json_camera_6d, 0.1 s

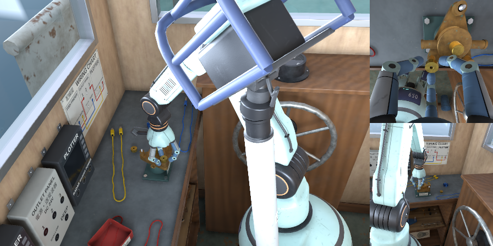R -76 124 1241, 5 76 65, 63 -53 57, 34, tips 0 -25 147, 22 12 147, -22 12 147. Base. Camera 1010, -5 -75 -66
{"arm": {"position": [-0.076, 0.124, 1.241], "rotation": [-0.777, -0.378, 0.503, 0.627, -0.533, 0.568], "gripper": 0.034, "thumb": [0.000, -0.025, 0.147], "index": [0.022, 0.012, 0.147], "middle": [-0.022, 0.012, 0.147]}, "base": [0.000, 0.000, 0.000]}

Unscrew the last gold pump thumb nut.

{"arm": {"position": [-0.075, 0.124, 1.241], "rotation": [-0.400, -0.580, 0.709, 0.915, -0.297, 0.274], "gripper": 0.030, "thumb": [0.000, -0.022, 0.146], "index": [0.018, 0.010, 0.146], "middle": [-0.018, 0.010, 0.146]}, "base": [0.000, 0.000, 0.000]}
